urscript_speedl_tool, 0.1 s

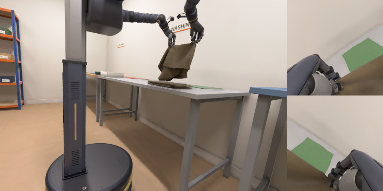R 344 -255 1017, 5 99 12, 81 -11 57, 0, tips 13 35 125, 22 50 125, 5 52 126, -13 48 122, -28 49 109. L 223 -256 1189, 13 99 1, -81 11 -57, 0, tips 19 -36 125, 22 -52 126, 5 -51 125, -13 -47 122, -27 -49 110. Base. Camera 879, 1 16 99, 100 -8 0

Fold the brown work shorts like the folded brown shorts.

speedl(in_tool([0.012, 0.173, 0.028, -0.22, 0.01, -0.02]), a=5) # right
rq_move(254) # right
set_thumb([0.000, 0.000, 0.000]) # right
set_index([0.000, 0.000, 0.000]) # right
set_middle([0.000, 0.000, 0.000]) # right
set_ring([0.000, 0.000, 0.000]) # right
set_little([0.000, 0.000, 0.000]) # right
speedl(in_tool([-0.010, -0.174, 0.030, 0.18, 0.04, 0.05]), a=5) # left
rq_move(255) # left
set_thumb([0.000, 0.000, 0.000]) # left
set_index([0.000, 0.000, 0.000]) # left
set_middle([0.000, 0.000, 0.000]) # left
set_ring([0.000, 0.000, 0.000]) # left
set_little([0.000, 0.000, 0.000]) # left
set_base([0.000, 0.000, 0.00])
